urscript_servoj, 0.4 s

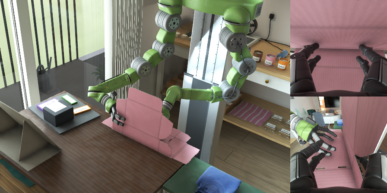R joints 19 6 41 33 124 -134 35, 514 -103 966, 1 98 -21, 100 -1 0, 80, tips 18 -48 147, 18 48 146, -18 51 146, -18 -47 146. L joints -42 -33 40 90 -20 -68 -20, 481 11 909, 80 -2 -59, 1 100 -1, 100, tips 18 59 146, 18 -57 147, -18 -58 147, -18 58 147. Torso joints 779. Base. Camera 1646 826 1968, -69 -51 -51, -62 79 5
servoj([0.3354, 0.1065, 0.7089, 0.5744, 2.1676, -2.3441, 0.6144]) # right
rq_move(94) # right
set_thumb([0.018, -0.048, 0.147]) # right
set_index([0.018, 0.048, 0.146]) # right
set_middle([-0.018, 0.051, 0.146]) # right
set_ring([-0.018, -0.047, 0.146]) # right
servoj([-0.7418, -0.5762, 0.6914, 1.5657, -0.3564, -1.1824, -0.3428]) # left
rq_move(53) # left
set_thumb([0.018, 0.059, 0.146]) # left
set_index([0.018, -0.057, 0.147]) # left
set_middle([-0.018, -0.058, 0.147]) # left
set_ring([-0.018, 0.058, 0.147]) # left
set_torso([0.779])
set_base([0.000, 0.000, 0.0000])

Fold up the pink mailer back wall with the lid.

servoj([0.3533, -0.0138, 0.7763, 0.6308, 2.1874, -2.3774, 0.6397]) # right
rq_move(77) # right
set_thumb([0.018, -0.050, 0.146]) # right
set_index([0.018, 0.054, 0.147]) # right
set_middle([-0.018, 0.053, 0.147]) # right
set_ring([-0.018, -0.050, 0.146]) # right
servoj([-0.7442, -0.5611, 0.6780, 1.5408, -0.3668, -1.1840, -0.3231]) # left
rq_move(50) # left
set_thumb([0.021, 0.056, 0.147]) # left
set_index([0.018, -0.062, 0.147]) # left
set_torso([0.778])
